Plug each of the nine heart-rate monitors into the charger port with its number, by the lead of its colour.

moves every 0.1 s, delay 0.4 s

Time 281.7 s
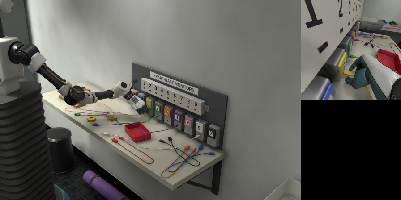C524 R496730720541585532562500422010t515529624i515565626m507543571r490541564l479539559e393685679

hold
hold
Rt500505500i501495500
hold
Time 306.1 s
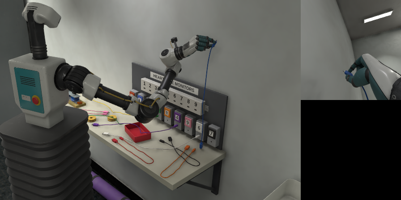C524 R575595627600507502507418443001t517536624i516558625m507545563r490544555l478542551e497662585

R487476502508495497500
R483476500508495497500
R479476498509496496500
R475477497511496496500
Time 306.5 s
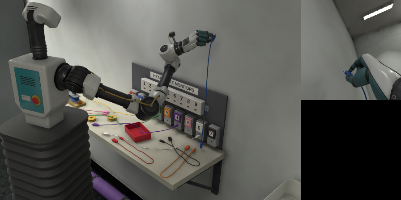C524 R574588630599504510510422438001t517536624i516558625m507545563r490544555l478542551e497661589

R471477496512497496500
R468477494513497496500
R466478493513497495500
R465480491513497495500
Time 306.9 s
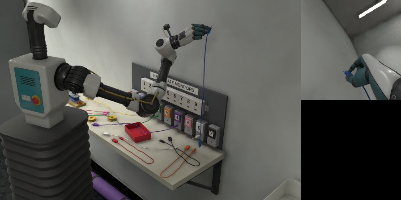C524 R567579630599498516510430430001t516536624i516558625m507545563r490544555l478542551e498660593

R464482490513498496500
R464484490513499496500
R465488491512499496500
R466491491511499497500
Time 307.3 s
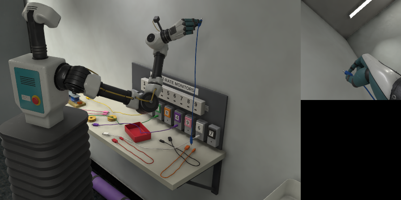C524 R555571628597489520510443419001t516536624i516558625m507545563r490544555l478542551e497659599

R469494491510499498500
R471495491509500498500
R475497493507500498500
R479498494506499498500
